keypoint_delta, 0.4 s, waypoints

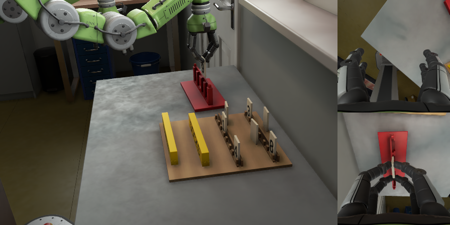R 80 433 1199, 0 100 0, -99 0 -17, 1, tips 19 -10 146, 18 6 146, -18 7 146, -18 -8 146. L -236 416 1325, 0 100 0, 78 0 -62, 126, tips 18 74 147, 18 -74 147, -18 -74 147, -18 74 147. Base. Camera 1389, -4 47 88, 100 8 0

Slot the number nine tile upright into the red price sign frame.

R500514504496501493505501497t500506497i500490495m500490496r500510496 L500500499500499501500500501 B500500500
